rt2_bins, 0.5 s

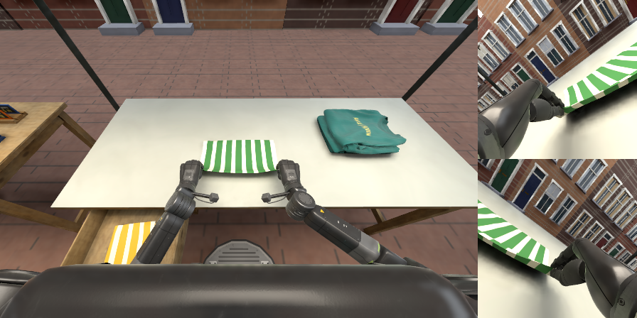R 435 -174 859, 58 1 -82, 82 0 58, 0, tips 15 37 125, 20 50 126, 3 51 126, -12 47 122, -28 49 109. L 434 168 858, 58 0 -82, -82 0 -58, 0, tips 15 -42 126, 22 -53 127, 2 -49 126, -13 -47 122, -27 -49 110. Base. Head 0 54. Camera 65 -1 1446, 58 0 -81, 0 -100 0

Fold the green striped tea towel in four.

0 94 128 109 128 126 128 255 128 128 128 128 128 128 128 128 128 128 128 128 128 128 128 94 128 109 128 124 127 255 128 128 128 128 128 128 128 128 128 128 128 128 128 128 128 128 128 128 128 128
